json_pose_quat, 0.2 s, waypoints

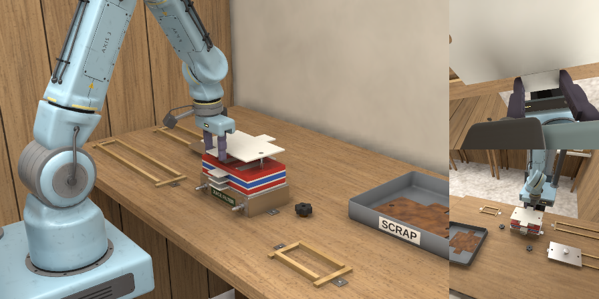R 446 80 137, 1 0 -100, 0 -100 0, 43. Base. Camera -273 -1059 634, 52 78 -35, 82 -57 -5
{"arm": {"position": [0.446, 0.080, 0.137], "rotation": [0.000, 1.000, 0.001, 0.003], "gripper": 0.043}, "base": [0.000, 0.000, 0.000]}

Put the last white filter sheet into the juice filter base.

{"arm": {"position": [0.447, 0.080, 0.121], "rotation": [0.002, 1.000, 0.003, 0.000], "gripper": 0.033}}
